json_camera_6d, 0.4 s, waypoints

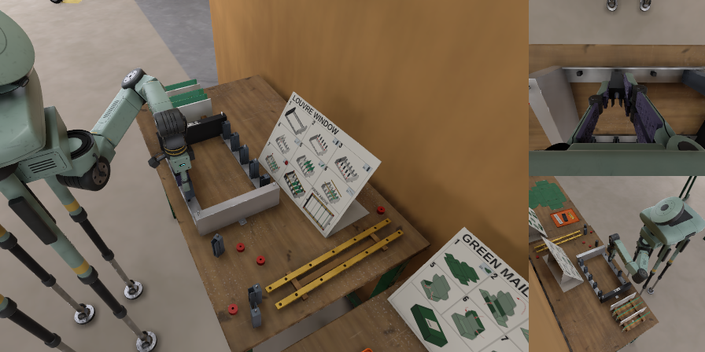R -261 24 1045, -1 69 72, -46 -64 61, 21. Base. Camera 871, 0 -69 -72
{"arm": {"position": [-0.261, 0.024, 1.045], "rotation": [-0.885, 0.331, -0.327, -0.465, -0.642, 0.609], "gripper": 0.021}, "base": [0.000, 0.000, 0.000]}

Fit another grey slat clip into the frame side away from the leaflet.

{"arm": {"position": [-0.261, 0.030, 1.050], "rotation": [-0.885, 0.331, -0.327, -0.465, -0.642, 0.609], "gripper": 0.001}, "base": [0.000, 0.000, 0.000]}
